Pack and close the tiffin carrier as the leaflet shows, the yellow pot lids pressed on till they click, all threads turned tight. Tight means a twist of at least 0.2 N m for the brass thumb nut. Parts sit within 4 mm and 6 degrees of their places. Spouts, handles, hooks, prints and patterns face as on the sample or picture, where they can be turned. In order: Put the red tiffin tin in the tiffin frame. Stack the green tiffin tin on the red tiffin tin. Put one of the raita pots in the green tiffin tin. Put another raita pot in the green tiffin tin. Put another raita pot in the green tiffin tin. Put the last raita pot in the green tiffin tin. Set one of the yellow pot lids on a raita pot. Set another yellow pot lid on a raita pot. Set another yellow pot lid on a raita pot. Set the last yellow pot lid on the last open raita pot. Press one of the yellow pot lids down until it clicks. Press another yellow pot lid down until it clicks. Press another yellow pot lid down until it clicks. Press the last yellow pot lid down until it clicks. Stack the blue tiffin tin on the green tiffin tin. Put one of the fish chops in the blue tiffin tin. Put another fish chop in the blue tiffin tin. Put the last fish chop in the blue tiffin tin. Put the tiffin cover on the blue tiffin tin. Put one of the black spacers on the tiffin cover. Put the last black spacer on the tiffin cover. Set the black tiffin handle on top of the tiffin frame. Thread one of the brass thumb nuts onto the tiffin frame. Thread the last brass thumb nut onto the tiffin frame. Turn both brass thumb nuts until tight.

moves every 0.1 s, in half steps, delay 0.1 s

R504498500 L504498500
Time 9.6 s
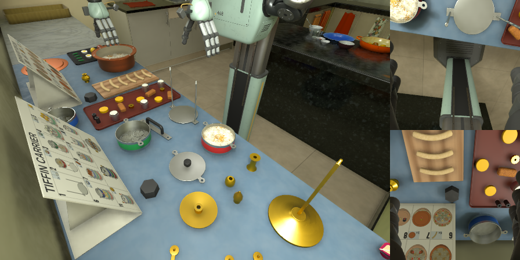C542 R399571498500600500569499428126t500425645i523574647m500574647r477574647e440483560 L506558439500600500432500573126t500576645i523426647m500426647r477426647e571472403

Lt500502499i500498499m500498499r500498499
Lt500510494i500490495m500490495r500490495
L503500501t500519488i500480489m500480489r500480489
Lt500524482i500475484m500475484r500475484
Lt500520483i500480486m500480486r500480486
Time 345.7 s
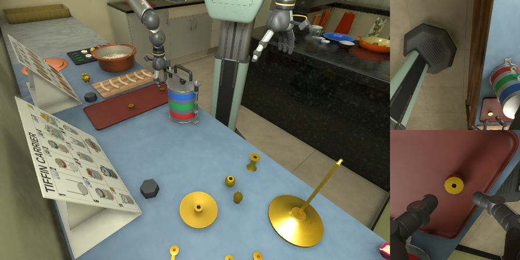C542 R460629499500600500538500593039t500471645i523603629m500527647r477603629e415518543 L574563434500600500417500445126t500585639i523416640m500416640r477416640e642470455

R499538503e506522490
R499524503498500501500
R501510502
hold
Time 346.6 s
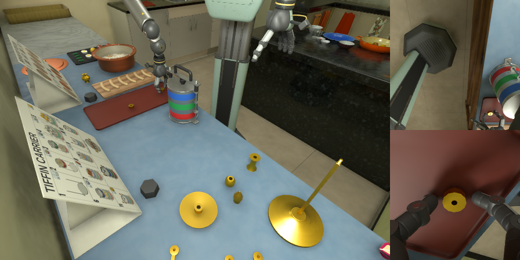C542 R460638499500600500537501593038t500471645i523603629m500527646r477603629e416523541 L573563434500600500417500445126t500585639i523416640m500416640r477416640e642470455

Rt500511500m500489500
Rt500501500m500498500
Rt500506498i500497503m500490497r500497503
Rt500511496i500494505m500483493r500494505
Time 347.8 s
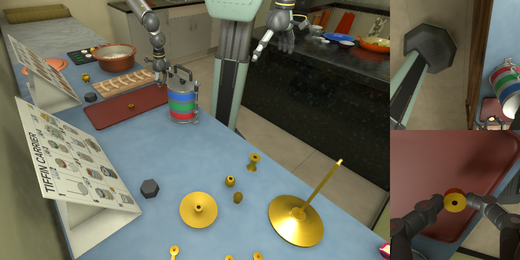C542 R461628499500600499536501593020t500480644i523589639m500518646r477589640e415519543 L573563434500600500417500445126t500585639i523416640m500416640r477416640e642470455

R519402476500488500500r500496502e508448480
R526402468502486499500e513446468
R531408461503488501500i500497501e518448457
R535412454500488500500i500497501r500497502e523438454
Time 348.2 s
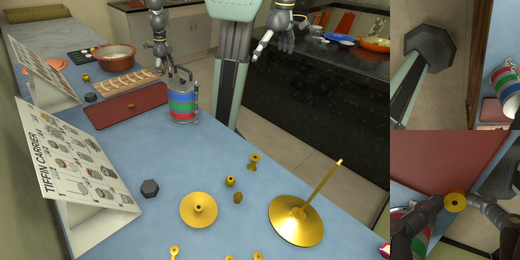C542 R465607493500600499528501596020t500480644i523583643m500518646r477585642e416508541 L574563434500600500417500445126t500585639i523416640m500416640r477416640e642470455

R541416449500486500500i500497501r500496502e533426446
R543420445500486500500i500496501e544416443
R544426443500486500500e548428445
R546428437500486500500e547446448
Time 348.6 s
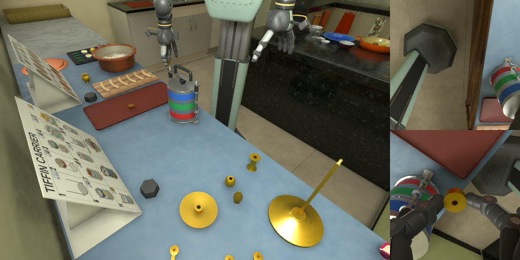C542 R473589481499600499518501598020t500480644i523578645m500518646r477581644e423493530 L573563434500600500417500445126t500585639i523416640m500416640r477416640e642470455

R549434435500486500500r500498501e551456446
R552438432499486498500e564444446
R552446432499488498500e566448449
R553450429500488500500e567464446
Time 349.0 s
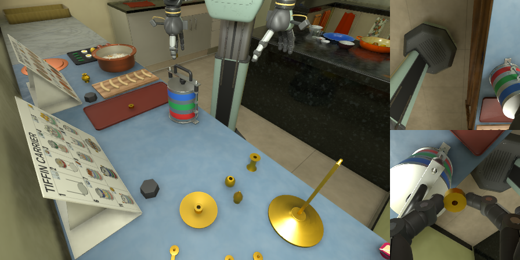C542 R484575466500600500508500600020t500480644i523577645m500518646r477580645e435480519 L574563434500600500417500445126t500586639i523416640m500416640r477416640e642470455

R555456425500486500500e570476445
R558464422498486501500
R560476421497486499500
R557490424499488498500
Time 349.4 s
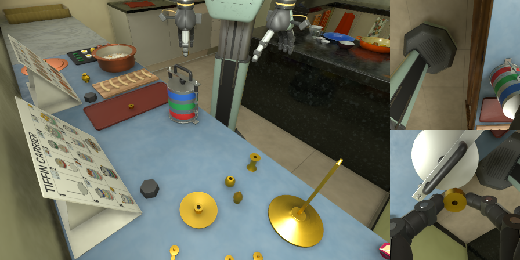C542 R497567449499600500498500600020t500480644i523577645m500518646r477579645e451474507 L574563434500600500417500445126t500585639i523416640m500416640r477416640e642470455

R548508433498490501500
R541526444498490501500
R528540463
R515544481497496499500
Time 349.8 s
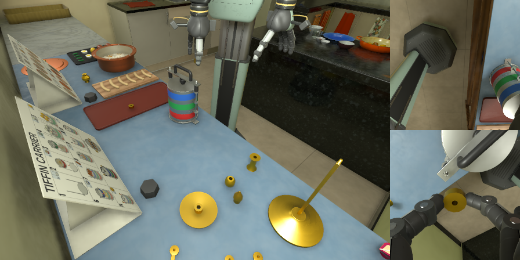C542 R508570435499600500490500599020t500480644i523577645m500518646r477579645e466476495 L574563433500600500417500445126t500585639i523416640m500416640r477416640e642470455

R503538494
R501524502
R500510504
hold
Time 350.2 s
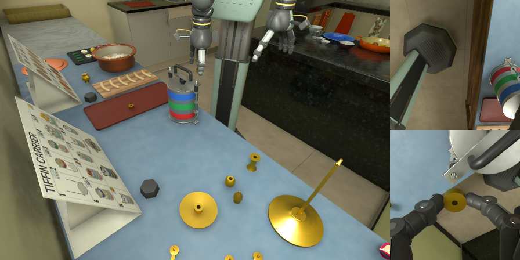C542 R509578433500600499489501599020t500480644i523577645m500518646r477579645e469481492 L574563434500600500417500445126t500585639i523416640m500416640r477416640e642470455

hold
R499498503
R496500502
R490510503
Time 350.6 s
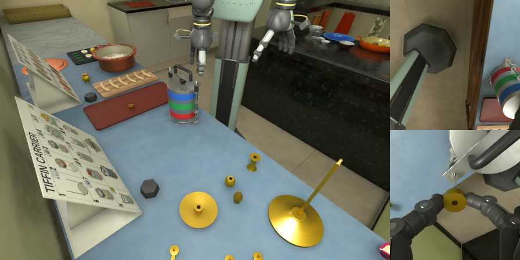C542 R509578432500600499489501599020t500480644i523577645m500518646r477579645e469482492 L574563434500600500417500445126t500585639i523416640m500416640r477416640e642470455

R485520501
R485526501
R488526499501500502500
R494518501
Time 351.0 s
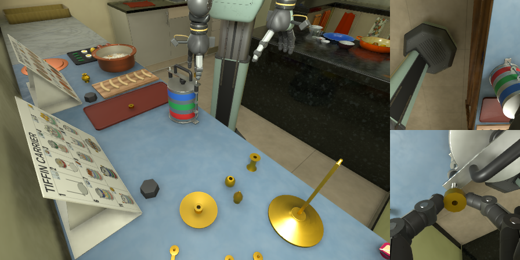C542 R507583432500600499489500599020t500480644i523577645m500518646r477579645e468484491 L574563434500600500417500445126t500585639i523416640m500416640r477416640e642470455

R499512503500500500500
R500508504
R497508504
R497506504
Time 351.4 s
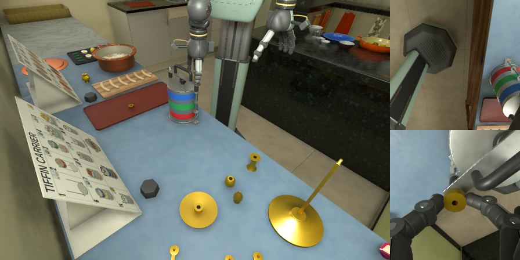C542 R507586432499600500489500599020t500480644i523577645m500518646r477579645e468486490 L574563434500600500417500445126t500585639i523416640m500416640r477416640e642470455

R499504503
hold
hold
hold
hold
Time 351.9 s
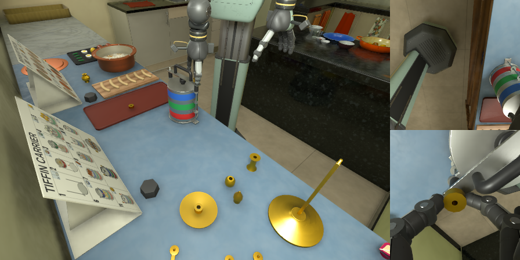C542 R506587432499600500489500599020t500480644i523577645m500518646r477579645e468487490 L574563434500600500417500445126t500586639i523416640m500416640r477416640e642470455

R498498505
R497498506
hold
hold
R497502504
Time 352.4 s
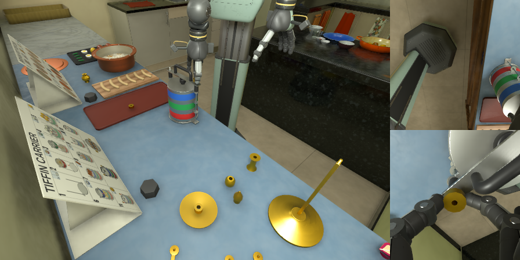C542 R506587432499600500489500599020t500480644i523577645m500518646r477579645e468487490 L574563434500600500417500445126t500585639i523416640m500416640r477416640e642470455

R497506504500502500500
R498506505500508500500
R498502505500514500500
R497500506500524500500e502502499
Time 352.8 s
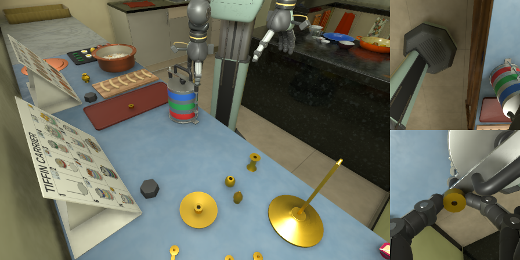C542 R506588432499600500491500600020t500480644i523577645m500518646r477579645e468488490 L574563434500600500417500445126t500585639i523416640m500416640r477416640e642470455

R497500506500532500500
R497500506500534500500
R497500506500536500500
R497500506500538500500
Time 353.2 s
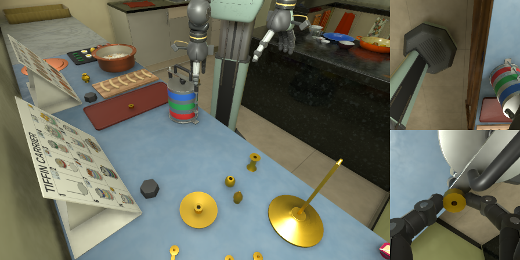C542 R506588432499600500512500599020t500479645i523577645m500517646r477579645e467489490 L574563434500600500417500445126t500586639i523416640m500416640r477416640e642470455

R497500506500538500500
R498500505500538500500
R497500506500538500500
R497500506500536500500
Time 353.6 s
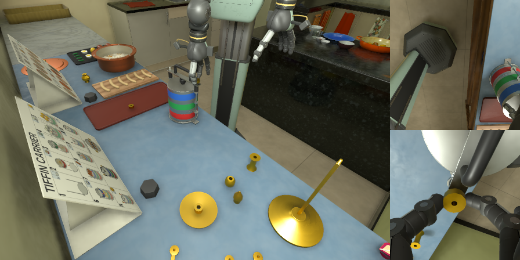C542 R506588432499600500539500592020t500479645i523577645m500517646r477579645e466491490 L574563433500600500417500445126t500585639i523416640m500416640r477416640e642470455

R496500505502536499500
R496500505502538499500e507500496
R497500506500538500500e510492497
R497500506500536500500
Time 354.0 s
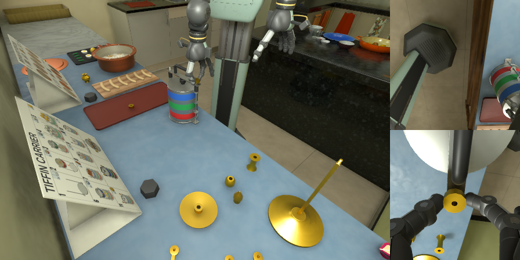C542 R506588432500600501563500578020t500480644i523577645m500518646r477579645e466492489 L574563433500600500417500445126t500585639i523416640m500416640r477416640e642470455

R497500506500536500500
R497500506500538500500
R497500506500538500500e507500496
R497500506500538500500e512488498
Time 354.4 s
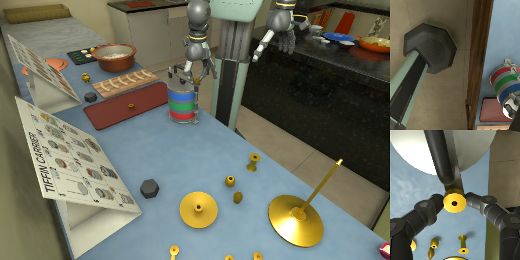C542 R506588432500600500582500558020t500480644i523577645m500518646r477579645e465493490 L574563433500600500417500445126t500586639i523416640m500416640r477416640e642470455

R497500506501538502500
R497500506500536500500
R496500505500536500500
R497500506500538500500
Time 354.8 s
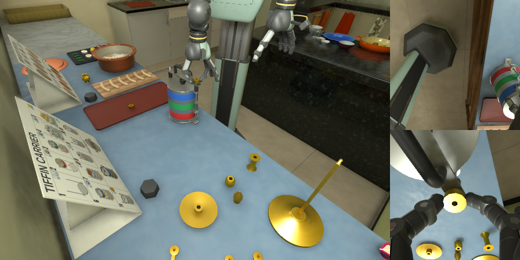C542 R506588432500600500595500530020t500480644i523577645m500518646r477579645e465492490 L574563433500600500417500445126t500585639i523416640m500416640r477416640e642470455

R497500506500538500500e505502497
R497500506500536500500e508494498
R497500506500534500500
R497500506500528500500
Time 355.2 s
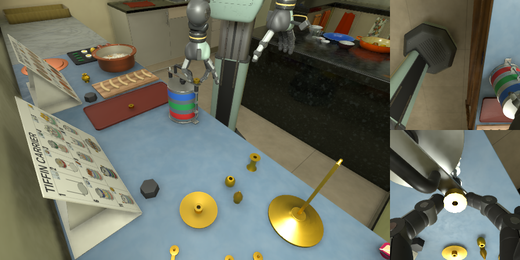C542 R506588432500600500600500507020t500480644i523577645m500518646r477579645e466492490 L574563434500600500417500445126t500585639i523416640m500416640r477416640e642470455

R497500506500522500500
R497500506500516500500
R497500506500512500500
hold
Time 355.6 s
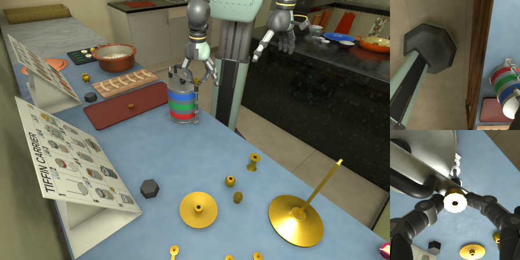C542 R506588432500600500599500490020t500480644i523577645m500518646r477579645e465493490 L574563433500600500417500445126t500585639i523416640m500416640r477416640e642470455

hold
Rt500511496m500483494
Rt500504499m500494499
Rt500499500m500501500
hold
Rt500499500
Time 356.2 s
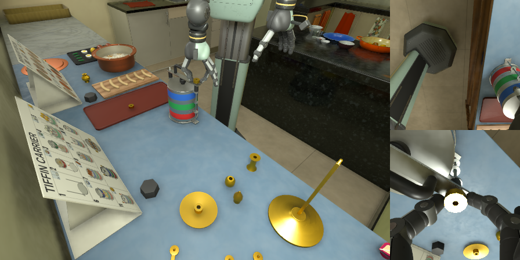C542 R506588432500600500599500487022t500480645i523577645m500520647r477579645e465493490 L574563434500600500417500445126t500585639i523416640m500416640r477416640e642470455

R499500503t500498500m500500499
Rt500496500i500505498m500502500r500504498
Rt500495500m500503500
Rt500497500m500504500
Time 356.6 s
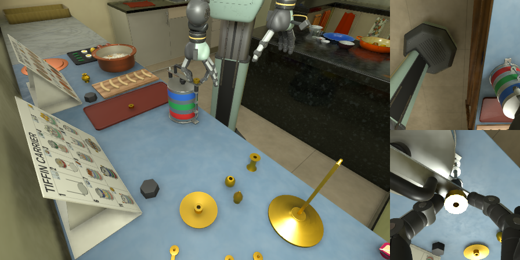C542 R506588432500600500599500487027t500477645i523579644m500522646r477581644e465493490 L574563434500600500417500445126t500585639i523416640m500416640r477416640e642470455

Rt500498500i500508496m500502500r500507496
Rt500499500i500512493r500512492
Rt500499500i500513492r500513491
Ri500512492r500513491
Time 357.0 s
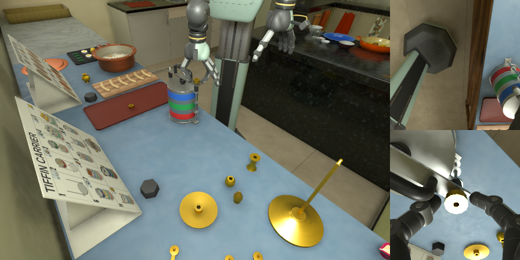C542 R506588432500600500599500487032t500475645i523586641m500524646r477587641e465493490 L574563434500600500417500445126t500585639i523416640m500416640r477416640e642470455

Rt500499500i500509493r500510493
Ri500507494m500501500r500507495
R497496504i500505496
R497490504e509486500
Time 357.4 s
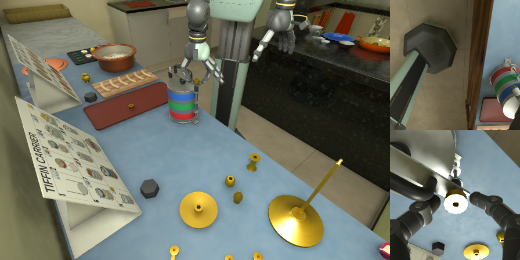C542 R506588432500600500599500487033t500474645i523599632m500525646r477601631e465493490 L574563434500600500417500445126t500585639i523416640m500416640r477416640e642470455

R499480503r500501499e512478501
R500462504i500501499e512466505
R494446506500496500500e507460510
R479436511500488500500
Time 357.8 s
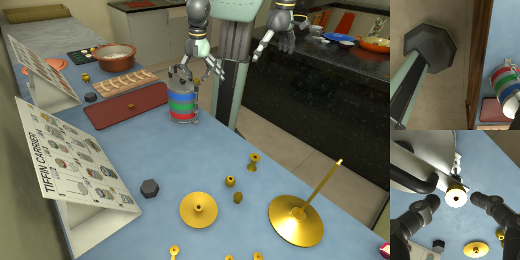C542 R506582432500600500599500487034t500474645i523602629m500525646r477602630e466485491 L574563433500600500417500445126t500585639i523416640m500416640r477416640e642470455

R459436517500480500500
R435450523500472500500
R418466530502466499500
R409484533502464499500
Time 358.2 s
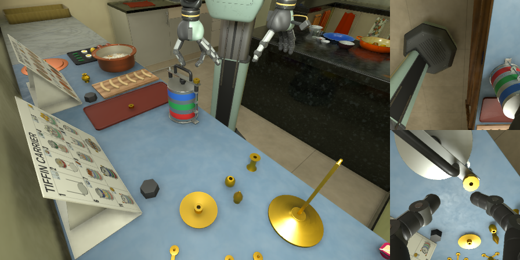C542 R498571435500600500600500502034t500474645i523602629m500525646r477602629e461479497 L574563434500600500417500445126t500585639i523416640m500416640r477416640e642470455

R405500535500464500500e450486542
R407512534500464500500
R409520533500464500500
R409530533500464500500
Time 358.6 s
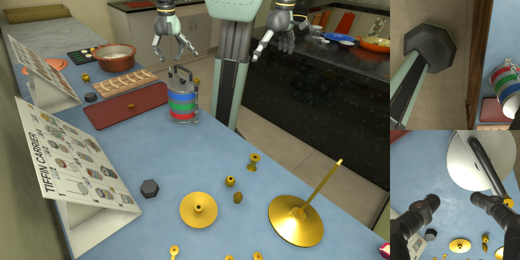C542 R478570441500600500596500529034t500474645i523603629m500525646r477602629e449476507 L574563434500600500417500445126t500585639i523416640m500416640r477416640e642470455

R412536531500464500500
R415542532498462501500e458528527
R417548531498462501500e456538528
R419556532501464502500e458550523
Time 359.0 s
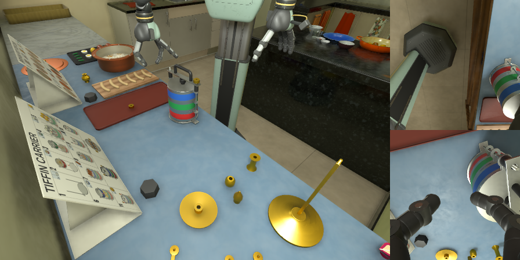C542 R458578448500600500584500554034t500474645i523603629m500525646r477602629e438479515 L574563434500600500417500445126t500585639i523416640m500416640r477416640e642470455

R423562530501466502500e463552520
R428568527498476501500e465558519
R432574525498488501500e470560516
R438580524e474570511
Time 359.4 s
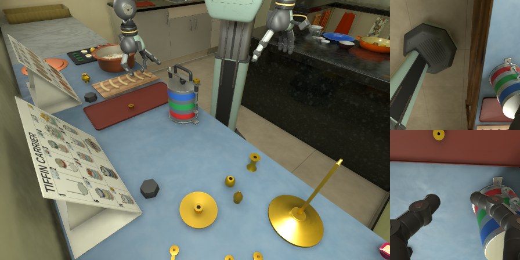C542 R441592453500600500569500573034t500474645i523603629m500525646r477602629e429490521 L574563434500600500417500445126t500585639i523416640m500416640r477416640e642470455

R446586522
R458592518
R468588512
R481578508e502560490
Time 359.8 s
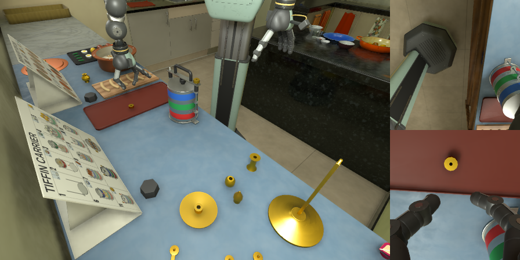C542 R429611457500600500567500574034t500474645i523603629m500525646r477602629e424504523 L573563434500600500417500445126t500585639i523416640m500416640r477416640e642470455

R491562505e504552491
R497542506e504532491
R501522502e503518489
R502512504
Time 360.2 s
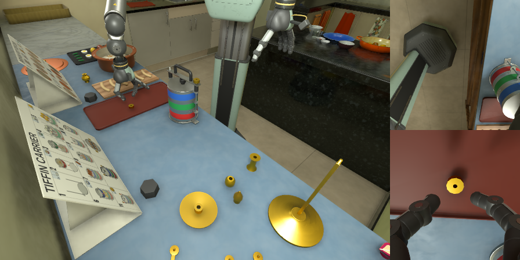C542 R425626458500600500567500574034t500474645i523603629m500525646r477602629e424514522 L573563434500600500417500445126t500585639i523416640m500416640r477416640e642470455

hold
hold
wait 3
R503498501
R504498500
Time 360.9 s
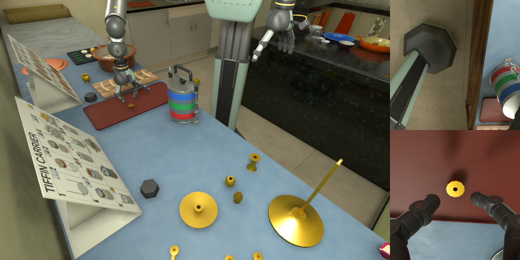C542 R426627458500600500567500574034t500474645i523603629m500525646r477602629e424515522 L573563434500600500417500445126t500585639i523416640m500416640r477416640e642470455

hold
hold
hold
R503510501t500497500m500502500
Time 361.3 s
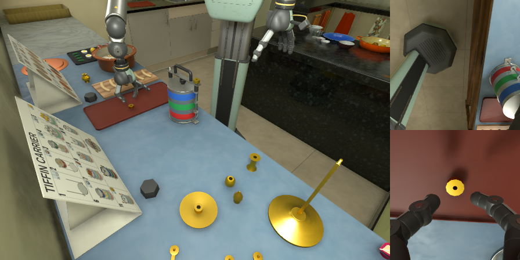C542 R426627458500600500567500574034t500474645i523603629m500525646r477602629e425515522 L574563434500600500417500445126t500585639i523416640m500416640r477416640e642470455

R506524499500498500500
R506536499
R503542501t500499500
R501534502501500502500
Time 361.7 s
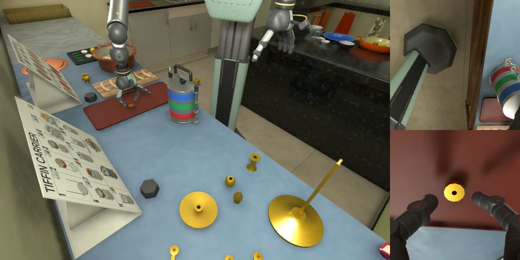C542 R427634458500600500567500574038t500471645i523603629m500527646r477602629e426518520 L574563434500600500417500445126t500585639i523416640m500416640r477416640e642470455

R501522502
hold
hold
hold
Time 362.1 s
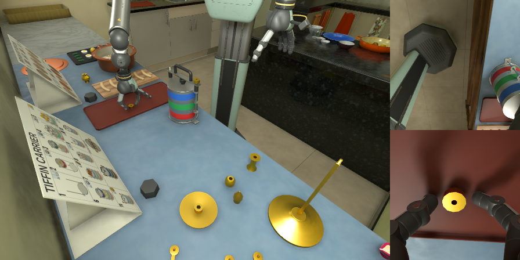C542 R427638458499600500567500574038t500471645i523603629m500527646r477602629e427521518 L574563434500600500417500445126t500585639i523416640m500416640r477416640e642470455

hold
Rt500503500m500497500
Rt500507500m500494500
Rt500510500m500490500
Rt500511500m500489500
Rt500506499i500499502m500491498r500499501
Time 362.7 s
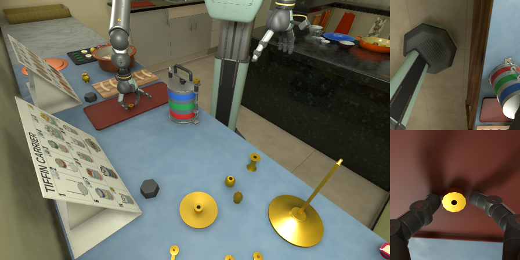C542 R427638458499600500567500574029t500476645i523603629m500522646r477602629e427521518 L574563434500600500417500445126t500585639i523416640m500416640r477416640e642470455

Rt500511496i500496503m500484493r500495504
R501500502t500515494i500494505m500477489r500494505
Ri500494505m500478490r500494505
R501494502t500516494i500494505m500477491r500494505
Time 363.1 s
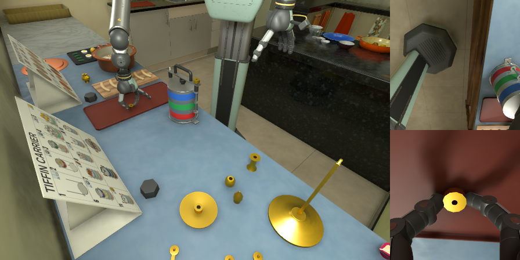C542 R427638458499600500567500574020t500480645i523599632m500518646r477599632e427521518 L574563434500600500417500445126t500586639i523416640m500416640r477416640e642470455

R502486504i500494505r500494505
R503470501i500493505r500493505
R503452501500498500500i500493504m500477490
R511430503500490500500i500493504
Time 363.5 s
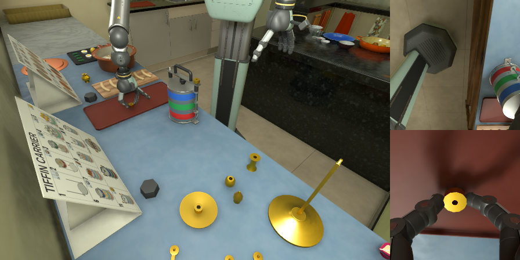C542 R427635458499600500567500574020t500480645i523593637m500518646r477592638e427520519 L573563434500600500417500445126t500585639i523416640m500416640r477416640e642470455

R522408504500480500500i500493504r500497502
R533400503500472500500i500493504r500496502e493438513
R543400504500470500500i500493504e501436506
R552404504502468499500i500493503
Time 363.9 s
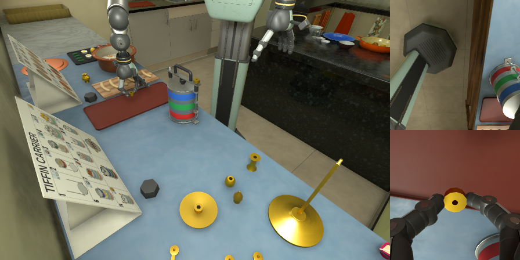C542 R431617458499600500556501583020t500480645i523584642m500518646r477588641e424508523 L573563434500600500417500445126t500585639i523416640m500416640r477416640e642470455

R557408506502468499500r500496502
R562412506502468499500
R566416505502468499500r500496502
R574418506499468498500
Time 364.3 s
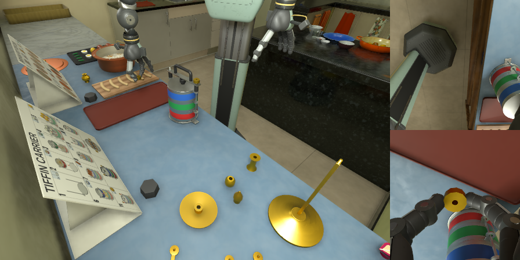C542 R443597459499600500534500594020t500480645i523578645m500518646r477583643e425496525 L574563434500600500417500445126t500585639i523416640m500416640r477416640e642470455

R576422507499468498500r500497501
R581424507502468499500e532440483
R582430506502468499500r500497501e542432477
R582442506500470500500e537448480
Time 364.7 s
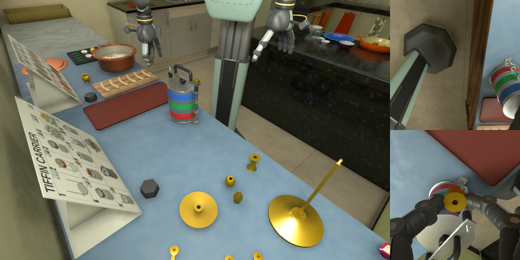C542 R459580460500600500510500599020t500480645i523577645m500518646r477580644e429485524 L573563434500600500417500445126t500585639i523416640m500416640r477416640e642470455

R579460508500476500500e533470476
R566482508502482499500e525486475
R547504507501488497500e517500477
R530518505499494498500
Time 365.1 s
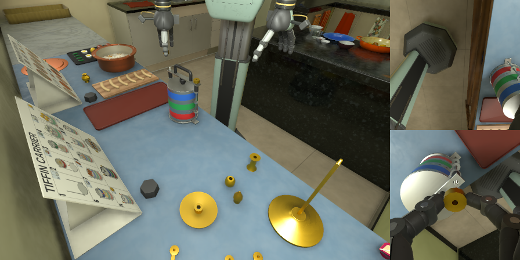C542 R476571461499600500491500600020t500480645i523577645m500518646r477578645e436477520 L574563434500600500417500445126t500585639i523416640m500416640r477416640e642470455

R514522504
R504516503
hold
hold
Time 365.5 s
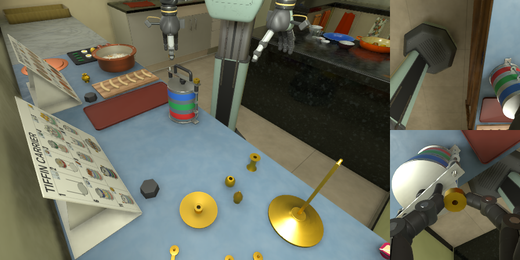C542 R480575462500600500489500599020t500480645i523577645m500518646r477578645e437479517 L574563434500600500417500445126t500585639i523416640m500416640r477416640e642470455

R500498504
hold
R497504504
R494514501
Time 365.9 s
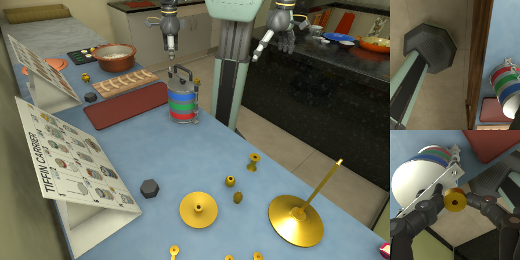C542 R480575462500600500489500599020t500480645i523577645m500518646r477578645e437479517 L574563434500600500417500445126t500586639i523416640m500416640r477416640e642470455

R489524501
R486532503
R488532504
R493524504
